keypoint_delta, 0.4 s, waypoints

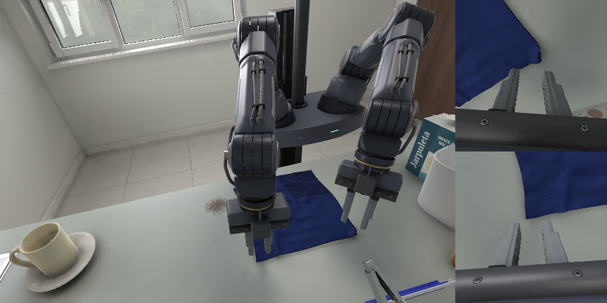R 11 449 295, -2 100 -8, 100 3 8, 24. L 225 448 345, -23 93 -30, 82 2 -57, 27. Camera 497, -7 56 82, 99 12 0

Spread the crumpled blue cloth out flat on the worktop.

R506497506492500524490498470 L499498500501501501500500500
